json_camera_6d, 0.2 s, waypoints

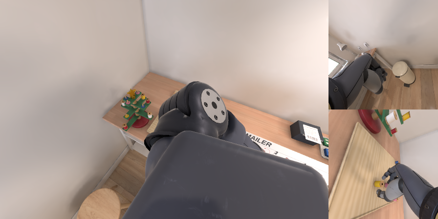R 124 120 813, 35 37 86, -56 -65 51, 21, tips 15 22 124, 15 72 125, 6 43 74, -10 40 66, -21 39 60. L -405 701 300, -25 62 74, 96 8 27, 0, tips 21 -44 80, 18 -48 125, 6 -43 74, -10 -40 66, -22 -39 60. Base. Head -71 52. Camera 786, 0 -61 -79
{"right": {"position": [0.124, 0.120, 0.813], "rotation": [-0.750, 0.661, 0.024, -0.559, -0.653, 0.512], "gripper": 0.021, "thumb": [0.015, 0.022, 0.124], "index": [0.015, 0.072, 0.125], "middle": [0.006, 0.043, 0.074], "ring": [-0.010, 0.040, 0.066], "little": [-0.021, 0.039, 0.060]}, "left": {"position": [-0.405, 0.701, 0.300], "rotation": [-0.108, -0.778, 0.619, 0.961, 0.077, 0.265], "gripper": 0.000, "thumb": [0.021, -0.044, 0.080], "index": [0.018, -0.048, 0.125], "middle": [0.006, -0.043, 0.074], "ring": [-0.010, -0.040, 0.066], "little": [-0.022, -0.039, 0.060]}, "base": [0.000, 0.000, 0.000], "head": [-1.240, 0.909]}

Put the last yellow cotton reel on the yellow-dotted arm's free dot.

{"right": {"position": [0.127, 0.117, 0.817], "rotation": [-0.750, 0.661, 0.024, -0.559, -0.653, 0.512], "gripper": 0.021, "thumb": [0.015, 0.022, 0.124], "index": [0.015, 0.072, 0.125], "middle": [0.006, 0.044, 0.074], "ring": [-0.010, 0.040, 0.066], "little": [-0.021, 0.039, 0.060]}, "left": {"position": [-0.405, 0.701, 0.300], "rotation": [-0.108, -0.778, 0.619, 0.961, 0.077, 0.265], "gripper": 0.000, "thumb": [0.022, -0.045, 0.081], "index": [0.017, -0.048, 0.125], "middle": [0.006, -0.043, 0.075], "ring": [-0.010, -0.040, 0.066], "little": [-0.022, -0.039, 0.060]}, "base": [0.000, 0.000, 0.000], "head": [-1.240, 0.909]}
